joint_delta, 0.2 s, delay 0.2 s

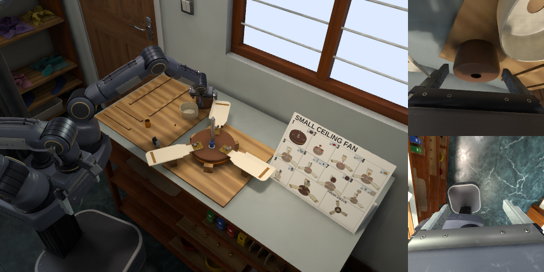R joints -4 7 15 90 -21 90 20, 395 -206 400, 0 0 -100, 0 -100 0, 110. L joints 32 53 -37 70 -24 28 -105, 364 734 53, -12 54 -83, -98 -22 0, 110. Torso joints 578. Base. Camera 948 -627 1201, -29 66 -69, 92 39 -1

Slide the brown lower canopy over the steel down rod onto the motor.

L505515501492500495506460 B500500500
